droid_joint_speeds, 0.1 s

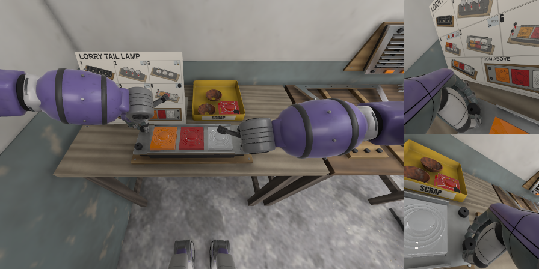R joints 91 45 -108 130 -147 95 -57, 390 -158 60, 0 2 -100, 86 -51 -1, 19, tips 15 29 124, 24 62 125, 6 63 124, -10 40 61. L joints 104 44 -118 109 49 -86 130, 468 237 59, -1 0 -100, -59 -80 0, 18, tips 17 -29 124, 24 -62 125, 6 -63 124, -10 -40 61. Torso joints 509. Base. Head 0 54. Camera 110 0 514, 58 0 -81, 0 -100 0

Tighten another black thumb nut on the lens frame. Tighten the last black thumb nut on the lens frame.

[0.40, -0.75, -0.30, -0.81, 1.54, 0.44, 2.09, 0.96, 0.000, 0.000, 0.000, 0.000, 0.000, 0.000, 0.000, 0.000, 0.000, 0.000, 0.001, -0.009, 0.23, 0.59, -0.41, 0.29, -0.75, 1.44, -1.65, 0.96, 0.000, 0.000, 0.000, 0.000, 0.000, 0.000, 0.000, 0.000, 0.000, 0.000, -0.005, -0.013, 0.007, 0.000, 0.000, 0.00, 0.00, 0.00]
